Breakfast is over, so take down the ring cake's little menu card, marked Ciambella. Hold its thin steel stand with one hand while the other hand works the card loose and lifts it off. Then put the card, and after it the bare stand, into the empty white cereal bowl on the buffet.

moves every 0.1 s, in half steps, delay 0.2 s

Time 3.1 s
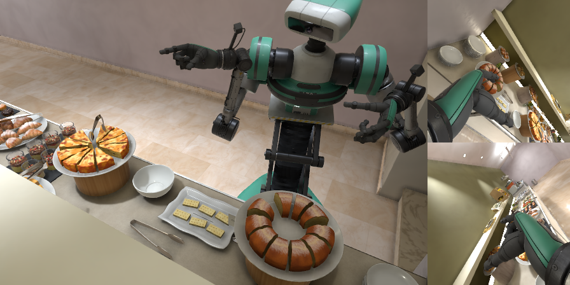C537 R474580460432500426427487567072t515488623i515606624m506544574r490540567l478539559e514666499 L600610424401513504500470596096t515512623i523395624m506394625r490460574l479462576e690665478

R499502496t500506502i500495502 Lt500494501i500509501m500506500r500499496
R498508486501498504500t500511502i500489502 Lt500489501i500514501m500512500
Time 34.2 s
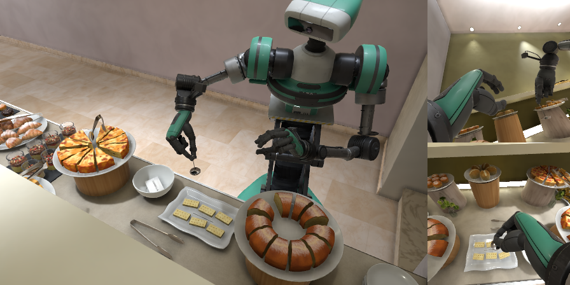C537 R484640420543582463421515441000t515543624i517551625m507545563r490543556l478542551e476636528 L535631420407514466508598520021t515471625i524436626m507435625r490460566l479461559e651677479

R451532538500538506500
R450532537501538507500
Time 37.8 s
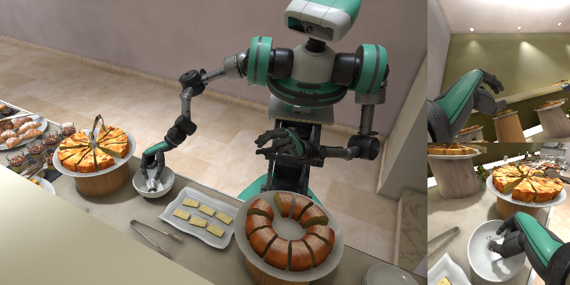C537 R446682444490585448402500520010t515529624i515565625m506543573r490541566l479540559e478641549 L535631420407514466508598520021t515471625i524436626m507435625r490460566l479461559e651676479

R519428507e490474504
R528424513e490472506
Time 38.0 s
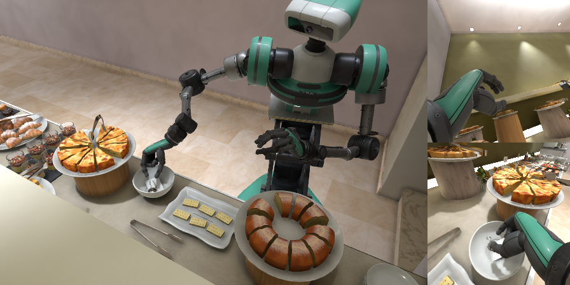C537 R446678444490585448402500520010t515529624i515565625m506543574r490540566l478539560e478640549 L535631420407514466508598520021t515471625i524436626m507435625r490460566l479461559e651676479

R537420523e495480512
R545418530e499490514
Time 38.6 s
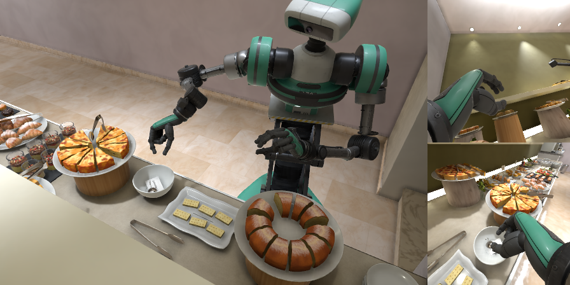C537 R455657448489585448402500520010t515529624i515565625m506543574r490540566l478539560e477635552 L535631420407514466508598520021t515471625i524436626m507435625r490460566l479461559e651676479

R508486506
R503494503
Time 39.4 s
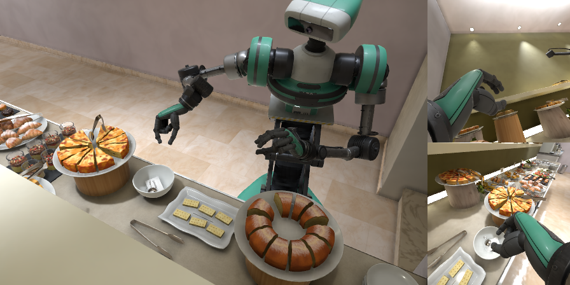C537 R460648452489585448402500520010t515529624i515565625m506543574r490540566l478539560e477635552 L535631420407514466508598520021t515471625i524436626m507435625r490460566l479461559e651677479

hold
hold
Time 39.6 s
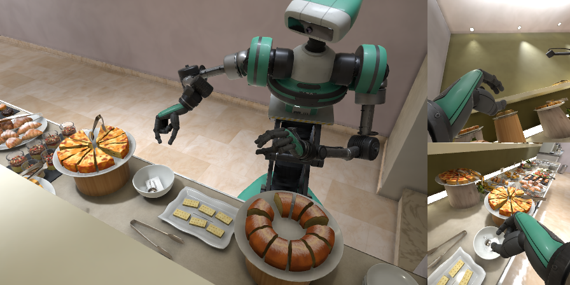C537 R460649452489585448402500520010t515529624i515565625m506543574r490540566l478539560e477635552 L535631420407514466508598520021t515471625i524436626m507435625r490460566l479461559e651677479

hold
hold
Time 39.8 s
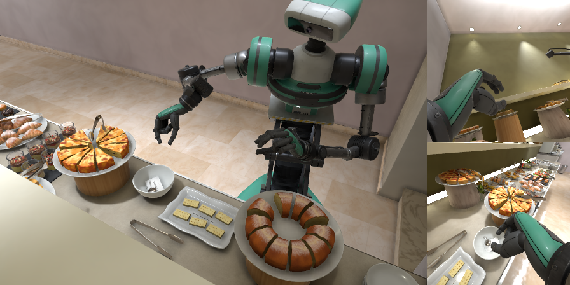C537 R460649452489585448402500520010t515529624i515565625m506543574r490540566l478539560e477635552 L535631420407514466508598520021t515471625i524436626m507435625r490460566l479461559e651677479

done
